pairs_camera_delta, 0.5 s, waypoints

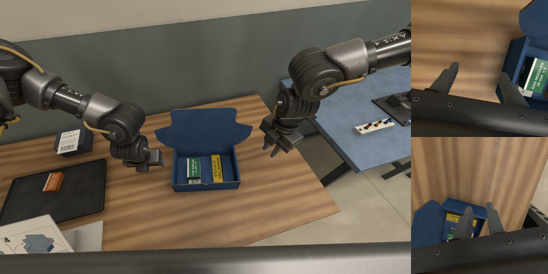R 214 43 582, 0 59 80, 55 67 -50, 24. L -202 103 653, -2 37 93, 100 -6 4, 73. Base. Head -2 53. Camera 695, 0 -59 -80

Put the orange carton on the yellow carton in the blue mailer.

R: position x=+0 y=+0 z=+0 | L: position x=-187 y=+15 z=-5 rotation rx=-0.2 ry=-0.9 rz=-1.3 | base forward=+0 left=+0 turn_left=+0.0
